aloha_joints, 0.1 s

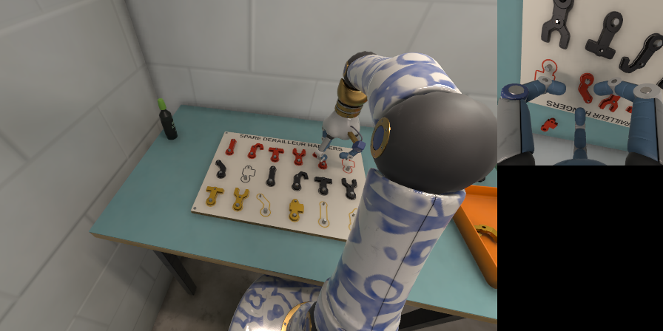R joints 11 15 -2 94 1 71 -81, 487 -93 1039, -1 0 -100, 37 93 0, 46, tips 0 -31 133, 26 15 132, -27 16 133. Torso joints 486. Base. Camera 19 151 1509, 67 0 -74, -1 -100 0
[0.187, 0.259, -0.035, 1.647, 0.012, 1.242, -1.420, 0.32, 0.000, -0.031, 0.133, 0.026, 0.015, 0.132, -0.027, 0.016, 0.133, 0.486, 0.000, 0.000, 0.000]

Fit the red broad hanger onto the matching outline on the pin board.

[0.239, 0.461, 0.000, 1.353, 0.002, 1.330, -1.690, 0.32, 0.000, -0.032, 0.133, 0.027, 0.015, 0.132, -0.027, 0.016, 0.132, 0.486, 0.000, 0.000, 0.000]
